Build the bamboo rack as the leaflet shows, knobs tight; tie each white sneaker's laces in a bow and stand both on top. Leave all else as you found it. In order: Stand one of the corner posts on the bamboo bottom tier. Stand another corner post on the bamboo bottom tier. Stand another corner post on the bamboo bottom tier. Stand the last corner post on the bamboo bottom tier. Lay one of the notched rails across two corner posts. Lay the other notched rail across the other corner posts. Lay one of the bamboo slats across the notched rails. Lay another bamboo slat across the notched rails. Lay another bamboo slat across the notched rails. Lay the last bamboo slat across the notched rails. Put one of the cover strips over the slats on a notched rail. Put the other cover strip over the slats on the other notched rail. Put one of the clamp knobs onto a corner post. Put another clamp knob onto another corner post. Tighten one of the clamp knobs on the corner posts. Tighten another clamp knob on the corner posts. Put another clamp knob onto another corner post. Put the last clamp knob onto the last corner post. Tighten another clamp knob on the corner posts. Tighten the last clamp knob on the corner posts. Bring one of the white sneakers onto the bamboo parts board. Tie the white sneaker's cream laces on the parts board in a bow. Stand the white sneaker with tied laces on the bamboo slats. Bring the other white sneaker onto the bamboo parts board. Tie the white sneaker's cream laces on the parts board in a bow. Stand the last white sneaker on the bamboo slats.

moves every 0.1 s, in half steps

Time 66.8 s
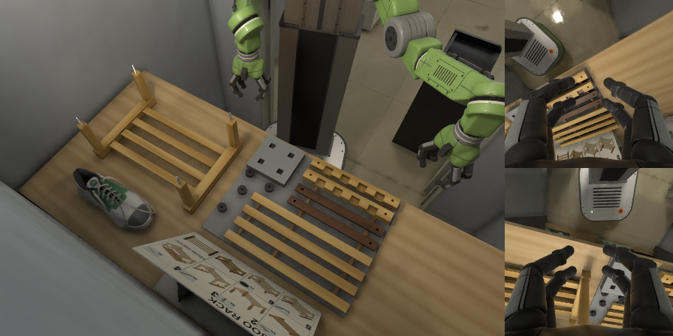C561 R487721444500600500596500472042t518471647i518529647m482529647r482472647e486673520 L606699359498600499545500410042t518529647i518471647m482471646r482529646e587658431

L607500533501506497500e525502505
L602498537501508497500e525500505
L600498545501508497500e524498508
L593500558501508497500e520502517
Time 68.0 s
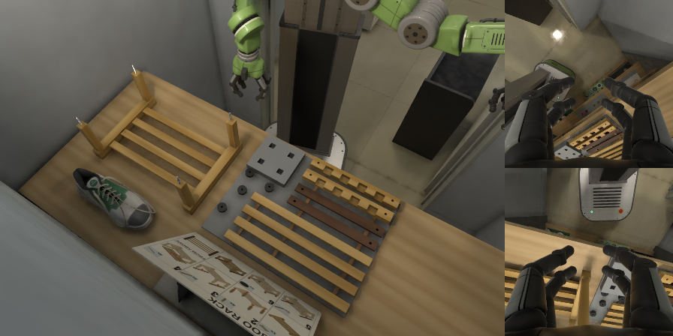C561 R487721444500600500596500472042t518471647i518529647m482529647r482472647e486673520 L660700401499600499521500402042t518529647i518471647m482471646r482529646e598659442

L547498568501518497500e513496511
L527498540e508494507
L509500513502504499500e503498501
L498500501e502500499
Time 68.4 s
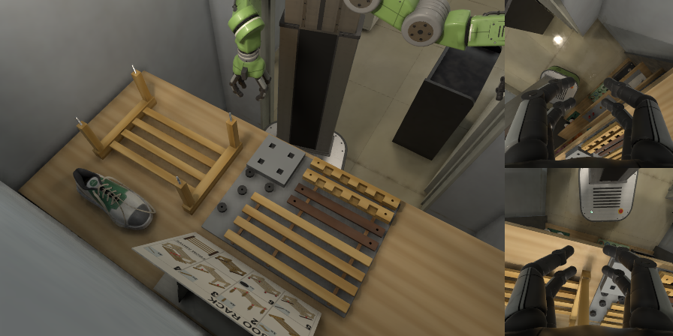C561 R487721444500600500596500472042t518471647i518529647m482529647r482472647e486673520 L665700408499600499515499401042t518529647i518471647m482471646r482529646e600658443

L497498499502500499500e499500498
L497498499e500500500
hold
hold
hold
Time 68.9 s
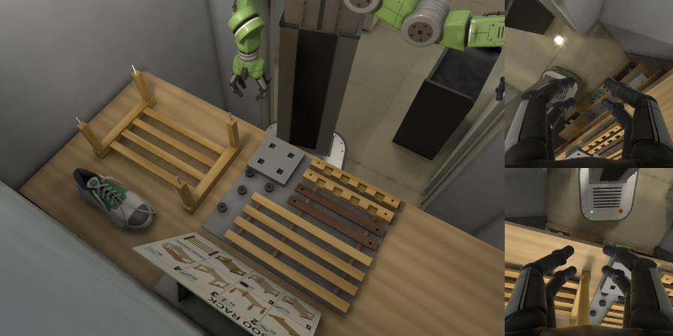C561 R487721444500600500596500472042t518471647i518529647m482529647r482472647e486673520 L665699408500600500515500401042t518529647i518471647m482471646r482529646e600658443

hold
hold
L496498500
hold
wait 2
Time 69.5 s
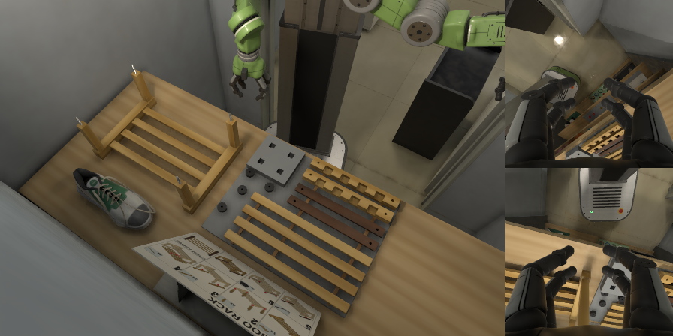C561 R487721444500600500596500472042t518471647i518529647m482529647r482472647e486673520 L664699408500600500515500401042t518529647i518471647m482471646r482529646e600658443

B500499495
B501495482
B502490464
B503485448
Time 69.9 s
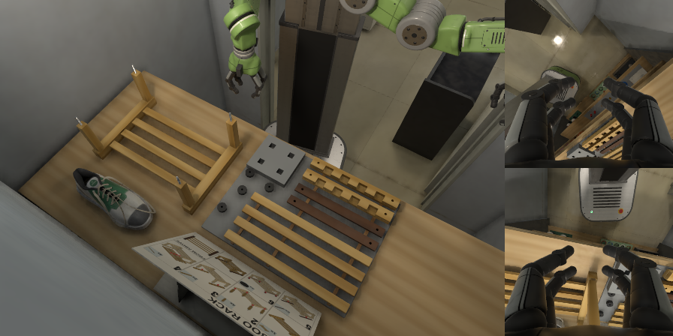C561 R482720448499600500594500465042t518471647i518529647m482529647r482472647e486673523 L657700400499600500508500400042t518529647i518471647m482471646r482529646e595658441

L491496500 B503483439
B503482438
B503484445
B502488457
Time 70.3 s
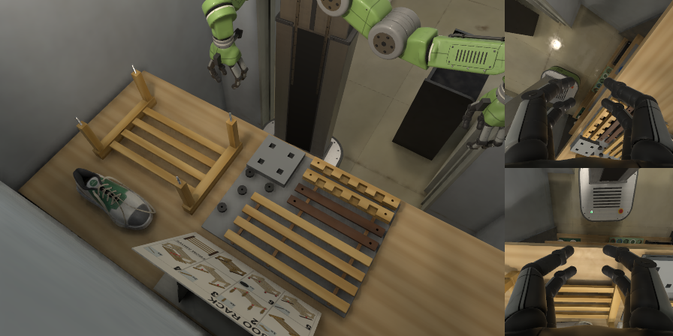C561 R469721459500600500587500451042t518471647i518529647m482529647r482472647e486673532 L634699384500600500492500400042t518529647i518471647m482471646r482529646e579658433

B501494475
hold
B500500499
B500500498
